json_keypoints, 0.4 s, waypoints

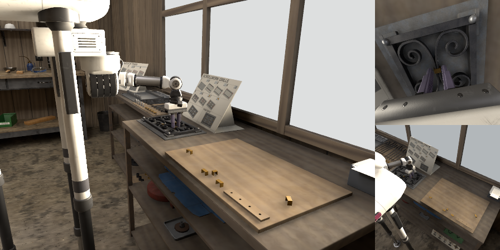R 651 226 30, 0 0 -100, -100 -1 0, 22. Base. Camera 34 -1001 434, 47 84 -28, 87 -49 1
{"arm": {"points": [651.1, 226.8, 150.4, 672.2, 226.7, 30.4, 630.4, 226.2, 30.4]}, "base": [0.0, 0.0, 0.000]}

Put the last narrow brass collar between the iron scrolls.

{"arm": {"points": [649.9, 219.8, 169.9, 673.0, 219.7, 49.9, 627.2, 219.2, 49.8]}}
